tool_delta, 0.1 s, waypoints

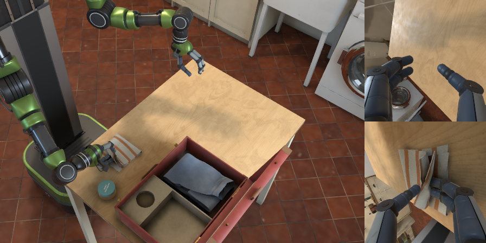R -224 1292 838, 44 72 53, -46 69 -56, 17, tips 0 -17 146, 12 17 147, -12 16 147. L 106 1161 1185, 50 76 -41, -73 63 27, 45, tips 0 32 146, 12 -30 147, -12 -30 147. Base. Camera 1323, 4 79 62, 100 -5 0

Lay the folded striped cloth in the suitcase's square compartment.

R499502495499500500510t500495500i500505500m500505500 L499500501500500500501t500499500i500500500m500501500 B500500500
